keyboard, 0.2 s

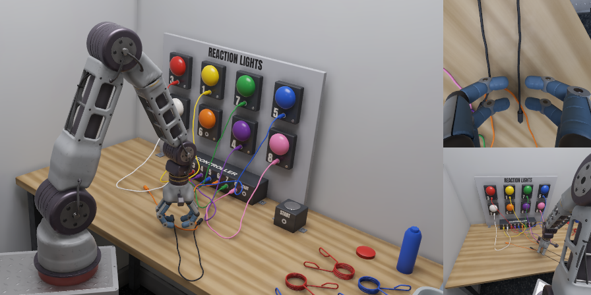R -73 858 1393, 1 100 -1, -98 1 -19, 22, tips 19 -19 130, 18 19 130, -18 19 131, -18 -19 130. Base. Camera 893, 3 39 92, 100 -8 0

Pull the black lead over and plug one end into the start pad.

> a5 f9 w13 i1
